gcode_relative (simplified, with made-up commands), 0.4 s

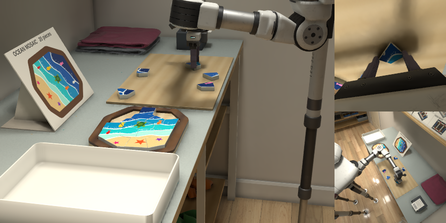R 486 -398 34, 0 -1 -100, -35 -94 1, 65. Base. Camera 939 1526 626, -16 -91 -37, -98 18 -2

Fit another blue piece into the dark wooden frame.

G91 G1 X-0.2 Y0.0 Z18.7 A0.0 B0.0 C0.0 S59.1
